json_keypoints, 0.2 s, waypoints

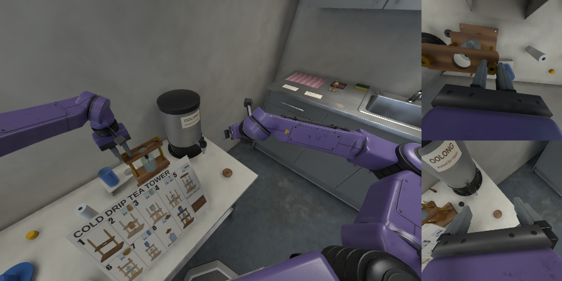R 536 -228 335, 67 0 -74, 1 -100 0, 94. L 562 217 302, 0 0 -100, -44 90 0, 23. Base. Camera 130 -20 732, 69 -18 -70, -25 -97 0
{"right": {"points": [455.9, -228.9, 423.8, 535.8, -171.3, 334.7, 536.6, -285.3, 334.7]}, "left": {"points": [562.0, 217.0, 421.7, 552.6, 236.7, 301.7, 571.7, 197.7, 301.6]}, "base": [0.0, 0.0, 0.000]}

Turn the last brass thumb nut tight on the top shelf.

{"right": {"points": [455.8, -229.5, 423.7, 535.8, -171.9, 334.6, 536.6, -285.9, 334.6]}, "left": {"points": [561.7, 216.2, 421.7, 557.5, 225.6, 301.7, 566.1, 207.3, 301.7]}}
